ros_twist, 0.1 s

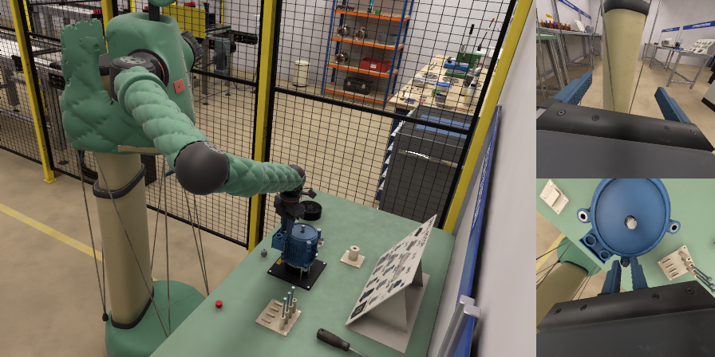R 599 -239 190, 0 0 -100, 70 -71 0, 18. L -27 354 -4, -38 -92 4, -92 37 -11, 110. Base. Camera 656 -1449 1036, -10 88 -47, 99 15 7

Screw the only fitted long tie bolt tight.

right_twist: {linear: {x: 0.000, y: 0.000, z: 0.000}, angular: {x: 0.00, y: 0.00, z: 0.00}}
right_gripper: {position: 0.000}
left_twist: {linear: {x: 0.000, y: 0.000, z: 0.000}, angular: {x: 0.00, y: 0.00, z: 0.00}}
left_gripper: {position: 0.110}
cmd_vel: {linear: {x: 0.000, y: 0.000}, angular: {z: 0.00}}
